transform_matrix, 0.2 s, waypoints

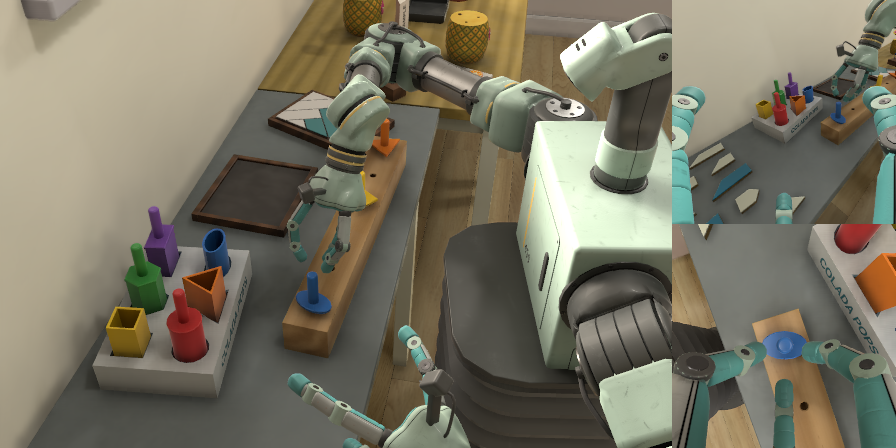R 409 -110 158, 25 40 -88, 50 -84 -24, 37, tips 0 -26 147, 23 14 147, -23 13 147. L 343 261 302, 63 -77 -14, -69 -63 35, 142, tips 0 82 147, 71 -41 147, -71 -41 147. Base. Camera 332 760 943, 4 -77 -64, -100 -4 -2
right matrix: 0.833 0.495 0.247 0.409 0.380 -0.836 0.396 -0.110 0.403 -0.236 -0.884 0.158; gripper: 0.037; thumb: 0.000 -0.026 0.147; index: 0.023 0.014 0.147; middle: -0.023 0.013 0.147
left matrix: 0.362 -0.690 0.627 0.343 0.123 -0.631 -0.766 0.261 0.924 0.354 -0.144 0.302; gripper: 0.142; thumb: 0.000 0.082 0.147; index: 0.071 -0.041 0.147; middle: -0.071 -0.041 0.147
base: 0.000 0.000 0.000

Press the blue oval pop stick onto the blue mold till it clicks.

right matrix: 0.837 0.487 0.250 0.413 0.369 -0.839 0.400 -0.102 0.405 -0.242 -0.882 0.131; thumb: 0.000 -0.026 0.146; middle: -0.022 0.014 0.147
left matrix: 0.361 -0.690 0.627 0.343 0.122 -0.631 -0.766 0.262 0.924 0.353 -0.144 0.301
